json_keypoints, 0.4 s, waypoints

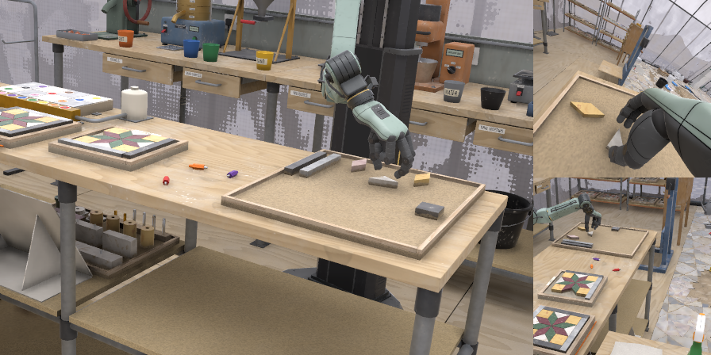R 413 423 61, -17 4 -98, 6 100 3, 48, tips 19 23 149, 31 90 150, 8 90 150, -13 49 80. Base. Camera 1836 1289 535, -71 -63 -31, -68 73 8
{"arm": {"points": [433.3, 418.6, 179.5, 410.5, 389.1, 60.5, 414.6, 456.7, 62.2], "thumb": [19.2, 22.9, 148.6], "index": [30.8, 89.7, 150.1], "middle": [8.3, 89.9, 150.0], "ring": [-13.4, 48.6, 79.9]}, "base": [0.0, 0.0, 0.000]}

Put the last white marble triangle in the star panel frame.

{"arm": {"points": [433.4, 419.9, 153.0, 411.0, 390.3, 34.0, 414.5, 458.0, 35.8], "thumb": [19.3, 22.7, 148.6], "index": [30.3, 89.5, 150.1], "middle": [8.3, 90.0, 150.0], "ring": [-13.4, 48.5, 80.2]}, "base": [0.0, 0.0, -0.001]}
